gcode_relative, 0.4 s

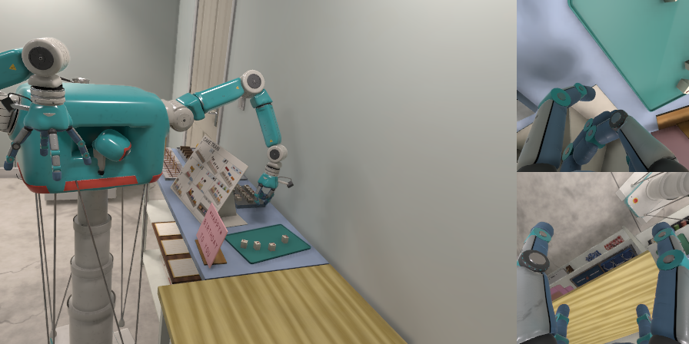R 442 -197 442, 0 0 -100, 0 100 0, 126, tips 0 -73 123, 72 0 123, 0 72 123, -72 0 123. L 179 611 113, -2 -15 -99, 99 12 -4, 0, tips 0 -24 80, 20 0 123, 0 5 97, -20 0 123. Base. Camera 1288 -327 759, -73 59 -34, 58 80 15

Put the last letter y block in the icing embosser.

T2 G91 G1 X76.1 Y-92.2 Z-10.9 A6.3 B-1.5 C-34.1 S0.0
